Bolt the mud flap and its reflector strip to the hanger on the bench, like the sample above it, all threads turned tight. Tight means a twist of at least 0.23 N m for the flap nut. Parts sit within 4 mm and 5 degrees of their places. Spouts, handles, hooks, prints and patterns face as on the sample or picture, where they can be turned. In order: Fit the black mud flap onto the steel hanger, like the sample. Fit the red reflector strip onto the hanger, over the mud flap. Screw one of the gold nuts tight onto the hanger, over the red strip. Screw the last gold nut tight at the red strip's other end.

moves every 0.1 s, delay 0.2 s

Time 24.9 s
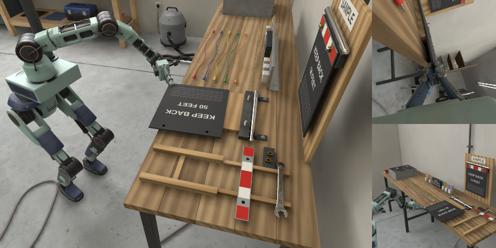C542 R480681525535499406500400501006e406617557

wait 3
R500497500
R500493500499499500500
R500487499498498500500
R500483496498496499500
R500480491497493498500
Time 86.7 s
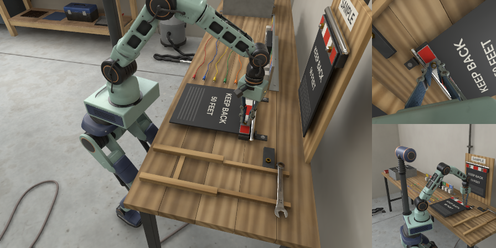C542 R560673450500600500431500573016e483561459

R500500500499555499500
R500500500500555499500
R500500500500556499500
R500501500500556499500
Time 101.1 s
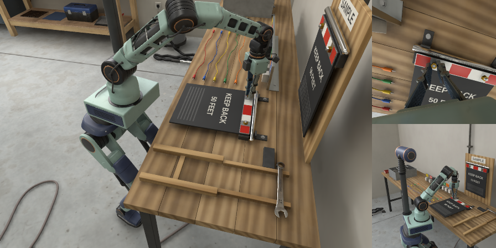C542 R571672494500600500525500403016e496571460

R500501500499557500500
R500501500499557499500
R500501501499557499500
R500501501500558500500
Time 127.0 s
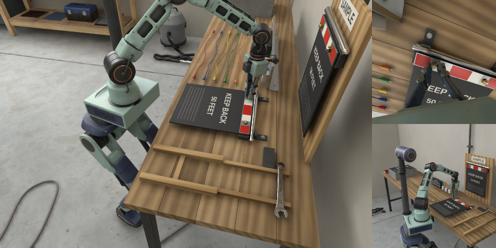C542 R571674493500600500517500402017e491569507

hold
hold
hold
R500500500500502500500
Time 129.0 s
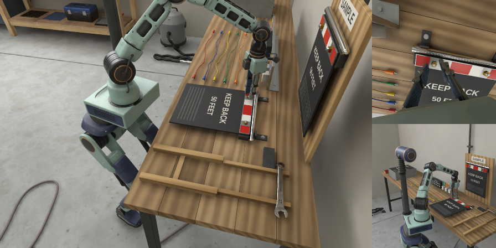C542 R570669493502600500521499402036e489566506

R485464500497499489500
R483462501496499487500
R484467501496500488500
R487474500497500490500
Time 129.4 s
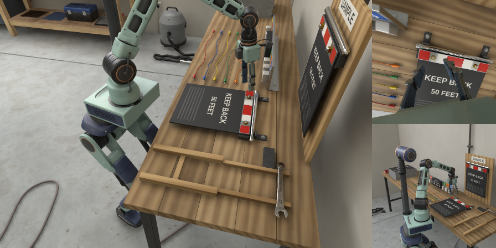C542 R564654494518598496522492403061e470553504

R491482500498500494500
R494489500499500496500
R498496501
hold
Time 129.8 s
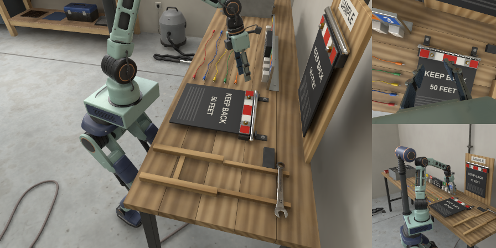C542 R560645494530595493521487403061e457547500

R501500500
hold
hold
hold
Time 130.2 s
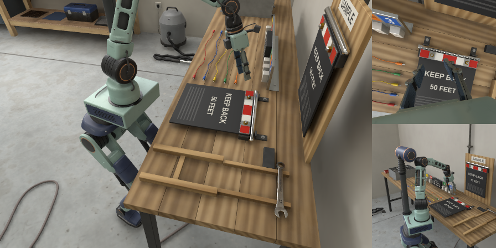C542 R560645494530595493521487403061e457547499

hold
hold
hold
hold
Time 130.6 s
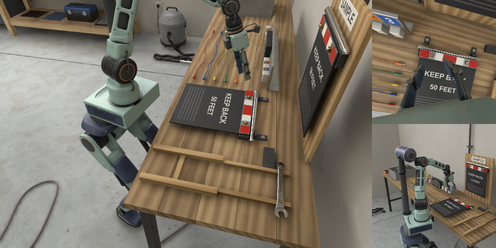C542 R560645494530595493521487403061e457547499

hold
hold
hold
hold
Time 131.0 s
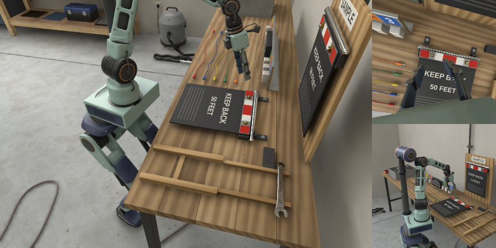C542 R560645494530595493521487403061e457547499

done
